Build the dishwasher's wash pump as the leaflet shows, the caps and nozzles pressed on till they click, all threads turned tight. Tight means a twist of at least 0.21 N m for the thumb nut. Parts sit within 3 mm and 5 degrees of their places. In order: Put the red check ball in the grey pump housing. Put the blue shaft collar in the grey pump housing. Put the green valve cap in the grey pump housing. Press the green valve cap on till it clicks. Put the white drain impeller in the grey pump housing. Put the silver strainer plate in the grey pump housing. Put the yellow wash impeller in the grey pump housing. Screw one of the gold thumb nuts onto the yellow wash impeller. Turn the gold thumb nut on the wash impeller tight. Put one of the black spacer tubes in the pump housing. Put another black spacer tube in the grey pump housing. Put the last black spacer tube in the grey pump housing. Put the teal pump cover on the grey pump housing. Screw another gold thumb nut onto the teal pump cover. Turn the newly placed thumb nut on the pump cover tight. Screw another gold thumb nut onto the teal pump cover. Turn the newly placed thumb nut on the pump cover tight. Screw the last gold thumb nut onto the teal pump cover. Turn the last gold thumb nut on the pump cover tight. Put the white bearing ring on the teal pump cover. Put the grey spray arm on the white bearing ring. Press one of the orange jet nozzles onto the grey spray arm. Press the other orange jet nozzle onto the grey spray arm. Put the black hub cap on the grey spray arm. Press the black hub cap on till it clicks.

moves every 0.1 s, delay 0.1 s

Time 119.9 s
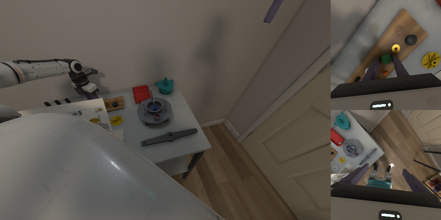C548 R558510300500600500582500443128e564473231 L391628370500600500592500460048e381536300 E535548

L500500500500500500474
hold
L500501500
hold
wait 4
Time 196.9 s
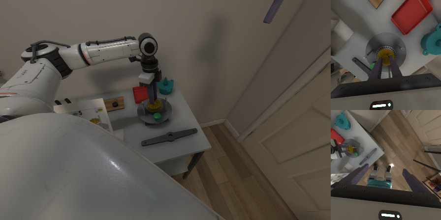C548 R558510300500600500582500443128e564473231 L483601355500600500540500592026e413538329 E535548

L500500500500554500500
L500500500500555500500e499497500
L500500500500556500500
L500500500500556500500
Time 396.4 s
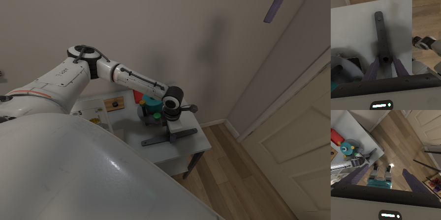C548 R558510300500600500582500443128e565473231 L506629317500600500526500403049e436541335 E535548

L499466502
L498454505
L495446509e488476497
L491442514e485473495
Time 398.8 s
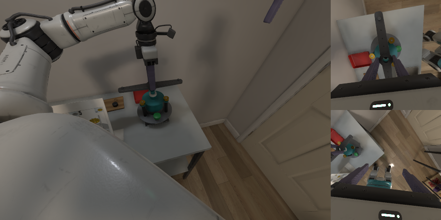C548 R558510300500600500582500443128e565473231 L483577355500600500525500403049e415524328 E535548

L500510499
L499511500
L500509500
L500506500
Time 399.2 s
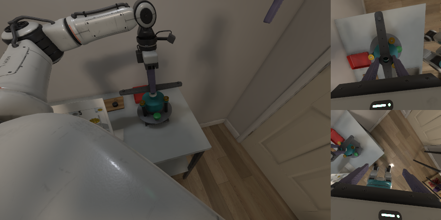C548 R558510300500600500582500443128e565473231 L483581355500600500525500403049e414525328 E535548

L500503500
hold
hold
L500503500
L500507500
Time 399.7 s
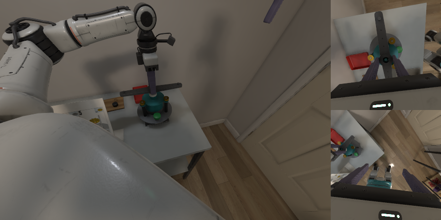C548 R558510300500600500582500443128e565473231 L483583355500600500525500403049e414526328 E535548

L500509500
L500508500500500499500
hold
hold
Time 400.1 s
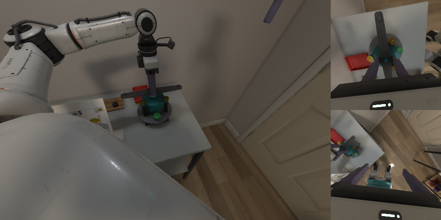C548 R558510300500600500582500443128e565473231 L483586355500600500525500403049e414527328 E535548

hold
L500500500500500500511
hold
hold
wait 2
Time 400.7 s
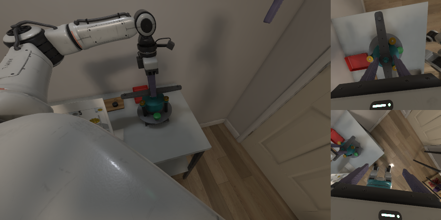C548 R558510300500600500582500443128e565473231 L483586355500600500525500403061e413527328 E535548

hold
R497505502500500500460 L500496500
R494512504501500501460 L500491500
R490522508503501502460e516504497 L496489500500499500500
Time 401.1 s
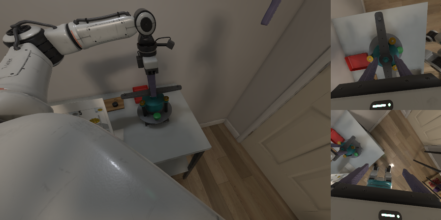C548 R557512300500600500582500443128e565473231 L483585355500600500525500403060e413527328 E535548

R486530513505502504460e526509498 L491489500500497500500
R481538517508503507460e533513498 L479488500500494500500
R477542520511505509460e538516496 L466489501500490501468
R475542521514506510461e536515492 L455490501500486500500
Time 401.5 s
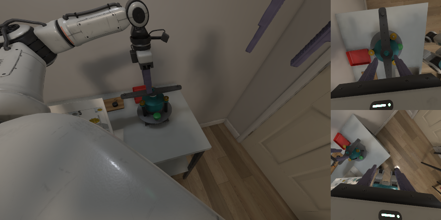C548 R551526306493599510579512440058e574476230 L477580355500600500532500405060e410526326 E535548

R476540521516506511500e530512489 L447492502500484500500
R477538521517506513500e527511488 L442496502500484500500
R479536521517506514500e524511489 L441500502499483501500
R480534521518506514500 L442504501499483501500
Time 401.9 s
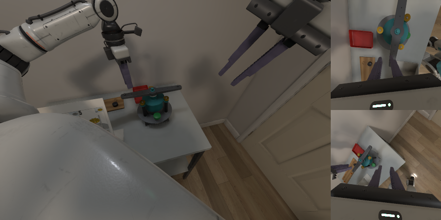C548 R540544315478592534569539439030e588482226 L453577356501600500553500415028e395530316 E535548

R481532521518507514500 L442508501500483501500
R481530521519508514500 L442512502500483501500
R482528521519508514500 L445514502500484501500
R485522516515505511500 L457514501500487501500
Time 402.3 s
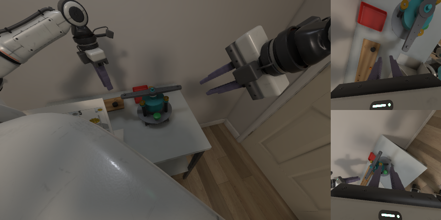C548 R531557325466573560552567448030e594485224 L428581357501600500573499432028e383536303 E535548

R486517509510503509500e476484505 L469513501500491501500e491509485
R492513507508503507500e529536513 L475512501500493500500e494509488
R491513508510503509500e557567516 L477511501500493500500
R489514517516506513500e563596521 L471517502500491501500
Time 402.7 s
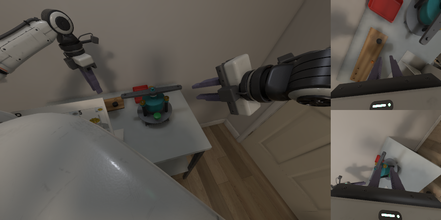C548 R527564327461562569543578454030e588483227 L414587357501600500582499443028e379540295 E535548

R486516525523509517500e554621524 L459527502500488501500
R485518530526511519500e538640521 L454536501500487500500
R483519531528511520500 L456540501501487500500
R484524530527511520500 L462540501501488501500
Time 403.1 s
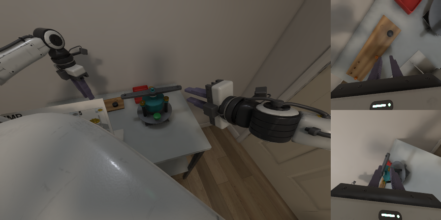C548 R521572335459538583525592471030e606519236 L397600357501600500591499458028e375543288 E535548

R483529530525511519500 L468538501500490501500e498506493
R483530531520510515500 L477531501500493500500
R482531532514507510500 L485523501501496500500
R485523527507504504500e452557495 L491514501
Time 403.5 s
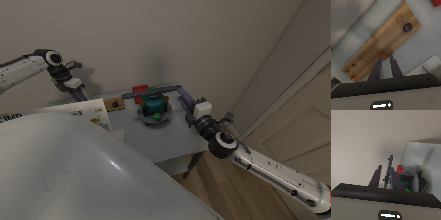C548 R514582347465504593502600496030e598572235 L384615358500600500596499471028e374544284 E535548

R490511518e474519505 L496507500500499500500
R494502510e489504506 L499502500500499500500
R497501504e496501503
Re499500502
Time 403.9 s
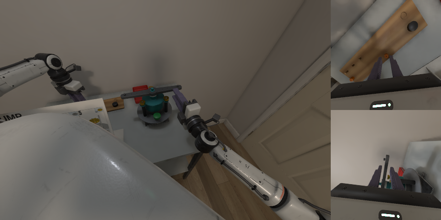C548 R510586354467500594500600500030e584587235 L383618358500600500596500472028e374545283 E535548

Re500499501
Re500499501
Re500499501
Re500500500
Re500500500
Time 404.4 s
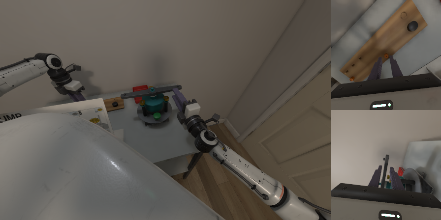C548 R510586354467500594500600500030e584586235 L383617358500600500596500472028e374545283 E535548

Re500500500
Re500500500
Re500500500
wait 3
L501502500
L503505501
L502510501
L501514500
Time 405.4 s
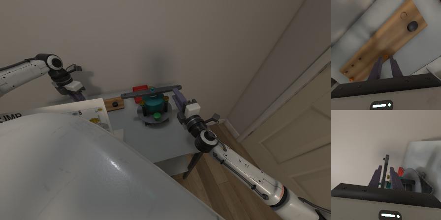C548 R510586354466500594500600500030e584586235 L383618358500600500596500472028e374544284 E535548

L500518500
L500520500
L500516500
L500510500
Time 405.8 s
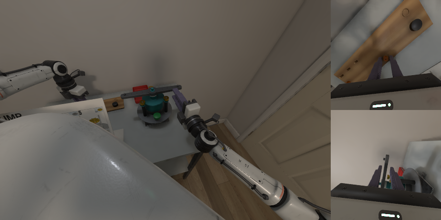C548 R510586354467500594500600500030e584586235 L383626358500600500596500472028e374544285 E535548

hold
L500501500
hold
L500501500500500500478
hold
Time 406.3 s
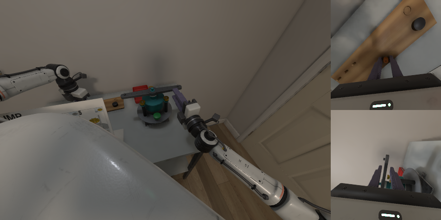C548 R510586354466500594500600500030e584586235 L383628358500600500596500472028e374544285 E535548

hold
hold
hold
hold
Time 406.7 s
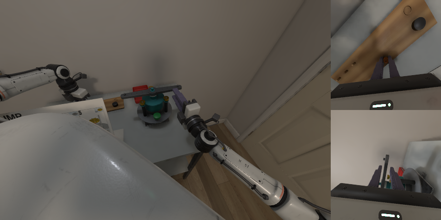C548 R510586354466500594500600500030e584586235 L383629358500600500596500472017e375544286 E535548

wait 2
R499500503e495504500
R497500507e491506501
R495500513e486505505
R494499518e482504508
